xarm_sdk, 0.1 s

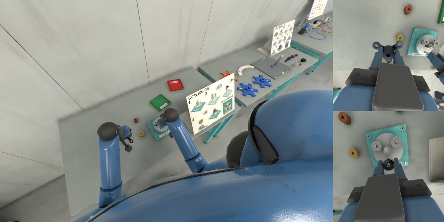R 460 -157 107, 35 5 -94, 15 -99 0, 31. L 439 77 164, 29 -11 -95, 11 -98 15, 32. Base. Camera 96 -27 820, 52 -22 -82, -39 -92 0
right.set_servo_cartesian([459.9, -157.3, 107.1, 179.9, -20.7, 8.5])
right.set_gripper_position(279)
left.set_servo_cartesian([439.1, 76.6, 164.2, 170.9, -15.8, 9.1])
left.set_gripper_position(294)
base.move(0.0, 0.0, 0.0)

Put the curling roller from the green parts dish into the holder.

right.set_servo_cartesian([458.7, -157.9, 102.8, 179.9, -20.7, 8.5])
right.set_gripper_position(0)
left.set_servo_cartesian([439.2, 76.5, 164.7, 170.9, -15.8, 9.1])
left.set_gripper_position(0)
base.move(0.0, -0.1, 0.0)
